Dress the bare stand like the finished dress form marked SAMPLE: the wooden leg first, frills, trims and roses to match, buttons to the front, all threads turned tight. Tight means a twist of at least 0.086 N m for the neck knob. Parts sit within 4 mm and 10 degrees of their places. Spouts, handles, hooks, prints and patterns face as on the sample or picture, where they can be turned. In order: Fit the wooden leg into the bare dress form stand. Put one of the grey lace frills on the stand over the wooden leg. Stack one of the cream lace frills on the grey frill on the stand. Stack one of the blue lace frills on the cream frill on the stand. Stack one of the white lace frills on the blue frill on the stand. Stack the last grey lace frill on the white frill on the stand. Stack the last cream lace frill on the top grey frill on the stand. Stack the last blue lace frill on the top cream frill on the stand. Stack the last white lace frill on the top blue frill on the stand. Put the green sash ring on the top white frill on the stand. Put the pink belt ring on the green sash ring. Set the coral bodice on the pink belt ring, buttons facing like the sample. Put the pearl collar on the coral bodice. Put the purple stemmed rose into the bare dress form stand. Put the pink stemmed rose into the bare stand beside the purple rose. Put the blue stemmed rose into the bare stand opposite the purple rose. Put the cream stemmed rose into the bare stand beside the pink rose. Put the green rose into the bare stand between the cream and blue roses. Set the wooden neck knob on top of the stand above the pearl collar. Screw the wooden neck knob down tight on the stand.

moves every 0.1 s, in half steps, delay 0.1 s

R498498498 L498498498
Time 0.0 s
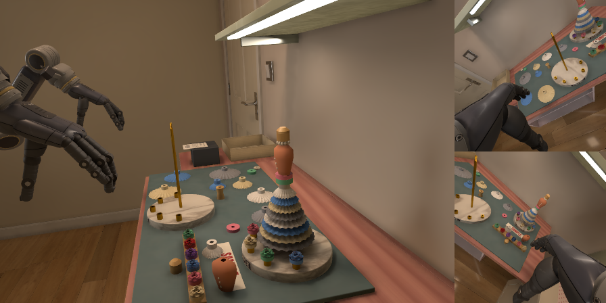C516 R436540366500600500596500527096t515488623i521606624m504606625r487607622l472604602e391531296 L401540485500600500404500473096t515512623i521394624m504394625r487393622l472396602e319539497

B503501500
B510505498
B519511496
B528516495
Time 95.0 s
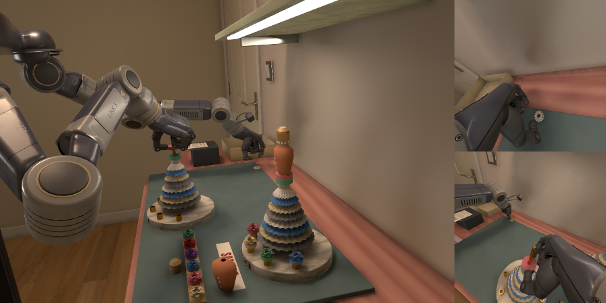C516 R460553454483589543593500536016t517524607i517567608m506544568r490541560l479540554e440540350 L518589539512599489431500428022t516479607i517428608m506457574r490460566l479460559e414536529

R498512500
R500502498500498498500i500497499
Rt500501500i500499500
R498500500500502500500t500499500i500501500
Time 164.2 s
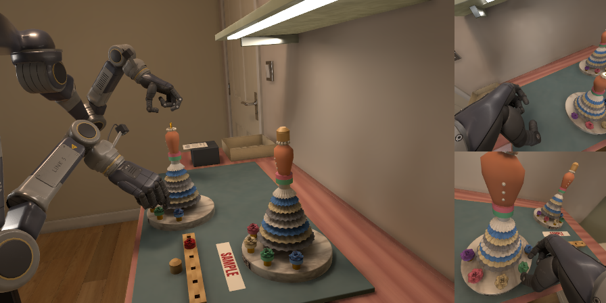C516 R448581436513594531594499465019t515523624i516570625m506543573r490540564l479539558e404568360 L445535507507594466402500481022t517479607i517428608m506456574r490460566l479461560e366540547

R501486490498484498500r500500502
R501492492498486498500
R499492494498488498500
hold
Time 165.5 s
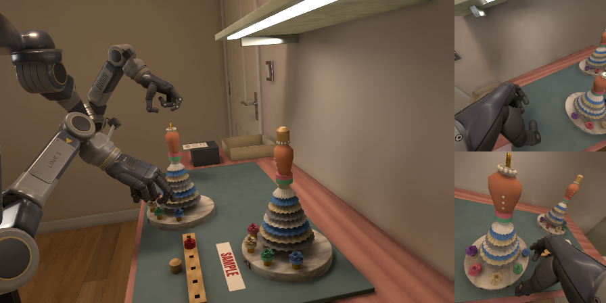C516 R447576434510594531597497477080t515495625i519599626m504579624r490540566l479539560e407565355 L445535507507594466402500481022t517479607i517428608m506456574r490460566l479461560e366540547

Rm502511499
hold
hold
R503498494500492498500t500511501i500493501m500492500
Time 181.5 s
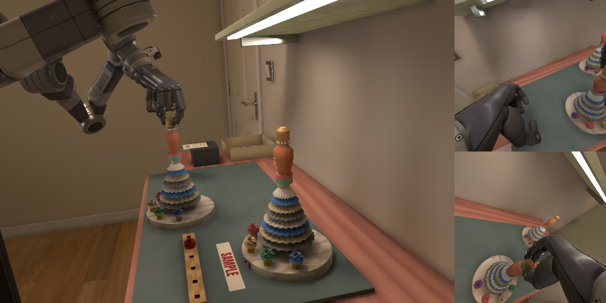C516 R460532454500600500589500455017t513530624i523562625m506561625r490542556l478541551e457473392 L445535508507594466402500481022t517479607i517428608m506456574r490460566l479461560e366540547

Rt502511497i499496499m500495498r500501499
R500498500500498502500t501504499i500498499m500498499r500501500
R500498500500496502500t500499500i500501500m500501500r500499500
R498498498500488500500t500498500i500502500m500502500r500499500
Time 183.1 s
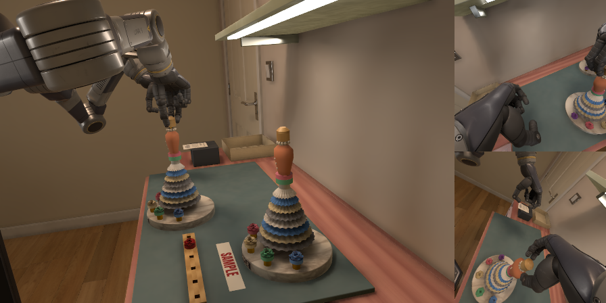C516 R460532453500600500512500599035t515522624i523572626m507572625r490540565l479539558e454491350 L445535507507594466402500480022t517479607i517428608m506456574r490460566l479461560e366540547

R498498500500400500500e524546555
R498500500500396500500
R498500500500394498500e525514591
R498500498500392498500
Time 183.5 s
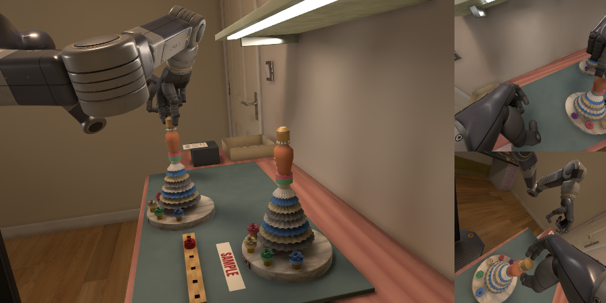C516 R460531454499600500440500580035t515522624i523572626m507572625r490540566l479539560e459500361 L446535507507594466402500480022t517479607i517428608m506456574r490460566l479461560e366540548

R498498498500392500500t500501500i500497500m500498500e513492603
R498500498500422500500t500504500i500494500m500495500
R498500498500466498500i500494500m500495500
R499500496500492498500t500504500i500494500m500495500
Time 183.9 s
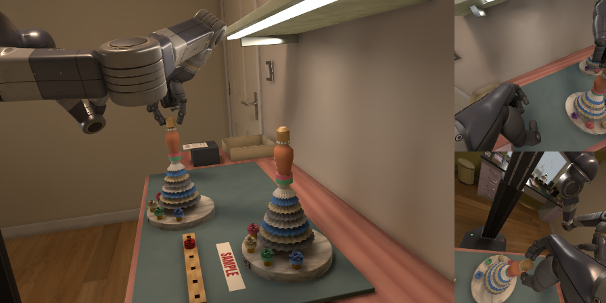C516 R460531454499600500404499527029t515524624i524567626m507569625r490540566l479539560e462500381 L445535508507594466402500481022t517479607i517428608m506456574r490460566l479461560e365540547

R499498494t500503500i500494499m500495500
Rt500503500i500498499m500495500
Rt500504500m500495500
Rt500504500m500500499
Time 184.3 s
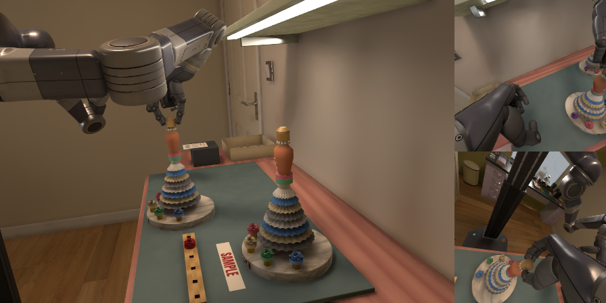C516 R460531454500600500403500526021t515528624i524564625m507563626r490540566l479539560e462499382 L445535507507594466402500481022t517479607i517428608m506456574r490460566l479461560e365540547

R500500498500502500500t500504500i499500500m500501499
R499500496500534500500t500503499i500498499m500496498r500500499e499502468
R499498496500578500500t500507498i499495499m499492498r500500497l500500498
R497498496500602500500t501506498m499494499l501500497e488504403
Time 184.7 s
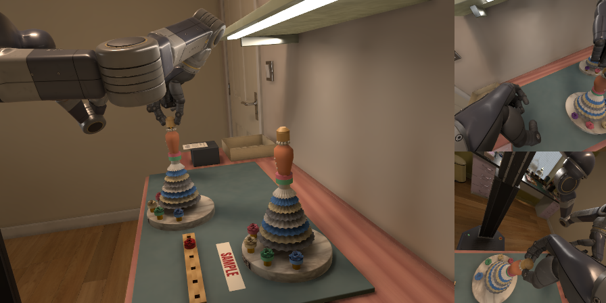C516 R460532454500600499410500544018t515530624i524565625m507563625r490540566l479539560e462499379 L446535508507594466402500480022t517479607i517428608m506456574r490460566l479461560e366540547

R497498494502610500500t501507498i499494499r500500497 Le500498500
R497498496502608500500t501509497m500495498r500500497l501501497
R497498496502606500500t501510497i499493498m500494498r500500497
R497498496500600500500t502512497r500500497l500500498e474436443
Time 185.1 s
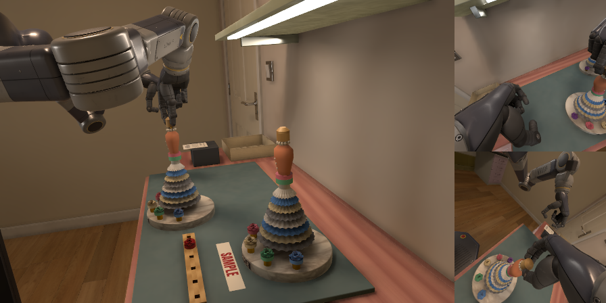C516 R460532454500600500470500595017t515531624i523563625m506561625r491540562l479539556e458498358 L445535507507594466402500481022t517479607i517428608m506456574r490460566l479461560e365540547

R496498499500590500500r500500497l500500498
R496498499502582500500m500493497l500500498
R496498499502580500500r499501498l500501498e489434510
R496498499500580500500e506470531
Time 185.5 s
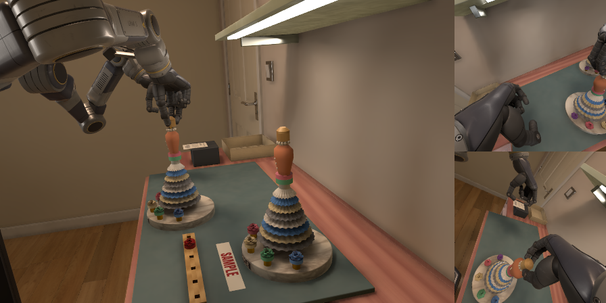C516 R460532453499600500536500593016t515531624i523563625m506561625r491540559l479540553e453483350 L445535507507594466402500481022t517479607i517428608m506456574r490460566l479461560e366540547

R496498501500584498500e517484552
R496498501500592498500r500501499l500501499
R496498501500598500500
R496498503498604500500e510456612
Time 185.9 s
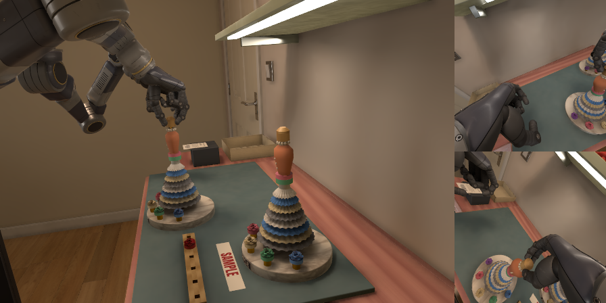C516 R460532453499600500586500550016t515531624i523563625m506561625r490541557l478541552e455475360 L446535507507594467402500481022t517479607i517428608m506456574r490460566l479461560e366540548

R498498502498608500500t501512496m500494498r500501499l500501499
R498496502498608498500e500486617
R498496500498602498500
R498496500500564498500
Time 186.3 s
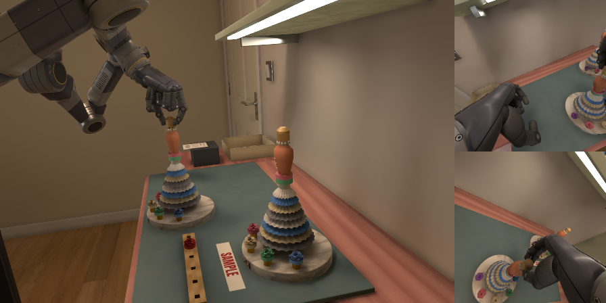C516 R460532454500600500596501472017t513530624i523562625m507561625r490542556l478542551e456469384 L445535507507594467402500481022t517479607i517428608m506456574r490460566l479461560e366540548

R498496500500522500500
Re497494506
Rt504513496r500501499
hold
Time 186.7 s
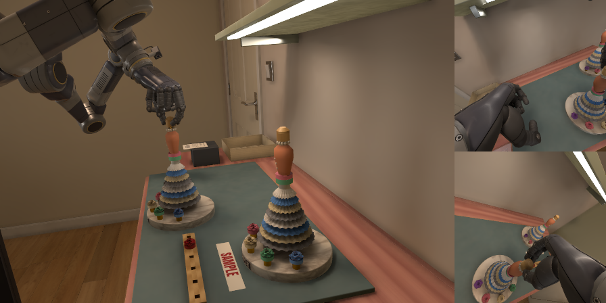C516 R460532454500600500589500455017t513530624i523562625m507561625r490542556l478542551e456470392 L445535507507594466402500481022t517479607i517428608m506456574r490460566l479461560e366540547

Rt503510498i500496499m499495498r500501500
R498496500500498500500t501503499i500499499m500498499r500500501
R498496500500496500500t500499500i500501500m500501500
R498498500500496500500t500498500i500502500m501502500r500499500
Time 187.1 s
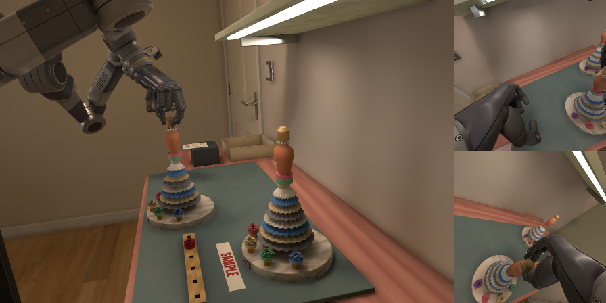C516 R460532454500600500590500455018t513529624i524563625m506561625r490543556l478542551e456469392 L445535507507594466402500481022t517479607i517428608m506456574r490460566l479461560e365540547

R498498500500488500500t500497500i500503500m500503500
R498498498500452500500t500496500i500504500m500504500
R497500496500414500500t501494500i500506500m500510499r500499502l500498503
R497500494500396500500t501496500i500505500m500509499r500499506l500499503e511534393
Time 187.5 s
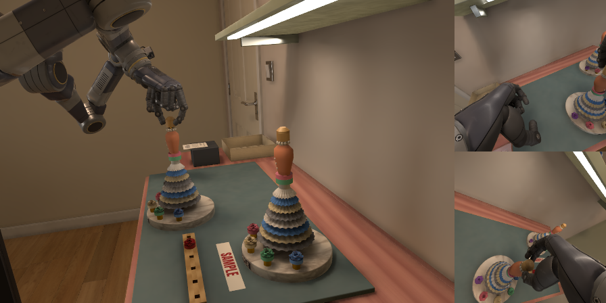C516 R460531454500600500598500480027t513525624i524567625m506566626r490542556l478542551e456469388 L445535508507594466402500480022t517479607i517428608m506456574r490460566l479461560e365540547

R497498494500392500500m500505500r500499505l501498506
R499498496500396500500t501499500m500500501l501500504
R499500496500400500500r500500502l500500503e488550399
R498500498502406500500m500499500r500500502l500500502
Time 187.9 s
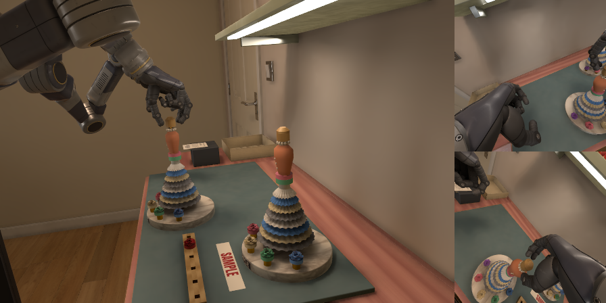C516 R460531454500600499582501557035t515522624i524571625m507573626r490541562l479540557e457478365 L446535507507594466402500481022t517479607i517428608m506456574r490460566l479461560e366540547

R498498498502412502500
R500498498500414502500r500500502
R502500498500414500500r500500502l500500501
R500500498502412500500e507552507
